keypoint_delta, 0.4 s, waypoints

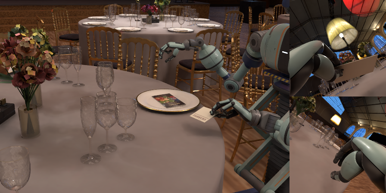R 123 438 1852, -56 82 3, -82 -57 3, 21, tips 15 28 125, 23 64 125, 6 65 126, -10 40 66. L 283 496 1180, -92 39 6, 39 92 -2, 0, tips 15 -42 123, 24 -51 125, 8 -52 124, -10 -43 56. Camera 1344, 1 34 94, 100 -2 0

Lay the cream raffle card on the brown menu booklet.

R500500500t500500500i500500500m500499500r500500500 L442495636506511503501503504t504470484i494518491m497515491r500500500
